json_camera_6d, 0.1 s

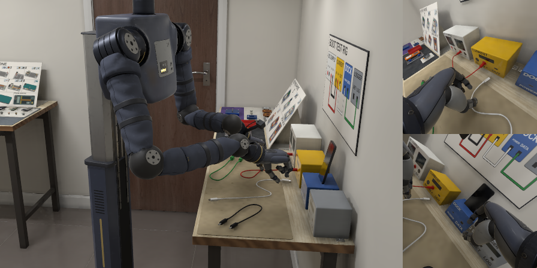R 268 142 1441, 37 83 42, 85 -48 20, 10, tips 15 29 124, 15 65 126, 6 43 74, -10 40 66, -21 39 59. L 236 120 1635, 31 94 11, -52 26 -81, 13, tips 15 -27 124, 15 -67 126, 6 -44 74, -10 -40 66, -21 -39 59. Base. Camera 685, 1 -95 -30
{"right": {"position": [0.268, 0.142, 1.441], "rotation": [-0.366, -0.285, 0.886, 0.854, -0.480, 0.199], "gripper": 0.010, "thumb": [0.015, 0.029, 0.124], "index": [0.015, 0.065, 0.126], "middle": [0.006, 0.043, 0.074], "ring": [-0.010, 0.040, 0.066], "little": [-0.021, 0.039, 0.059]}, "left": {"position": [0.236, 0.120, 1.635], "rotation": [0.794, -0.199, -0.574, -0.521, 0.263, -0.812], "gripper": 0.013, "thumb": [0.015, -0.027, 0.124], "index": [0.015, -0.067, 0.126], "middle": [0.006, -0.044, 0.074], "ring": [-0.010, -0.040, 0.066], "little": [-0.021, -0.039, 0.059]}, "base": [0.000, 0.000, 0.000]}

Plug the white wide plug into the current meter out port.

{"right": {"position": [0.268, 0.142, 1.440], "rotation": [-0.366, -0.285, 0.886, 0.855, -0.480, 0.199], "gripper": 0.010, "thumb": [0.015, 0.028, 0.124], "index": [0.015, 0.065, 0.126], "middle": [0.006, 0.044, 0.074], "ring": [-0.010, 0.041, 0.066], "little": [-0.021, 0.039, 0.059]}, "left": {"position": [0.277, 0.118, 1.635], "rotation": [0.838, -0.258, -0.480, -0.413, 0.276, -0.868], "gripper": 0.013, "thumb": [0.015, -0.027, 0.124], "index": [0.015, -0.067, 0.126], "middle": [0.006, -0.044, 0.074], "ring": [-0.010, -0.040, 0.065], "little": [-0.021, -0.039, 0.059]}, "base": [0.000, 0.000, 0.000]}
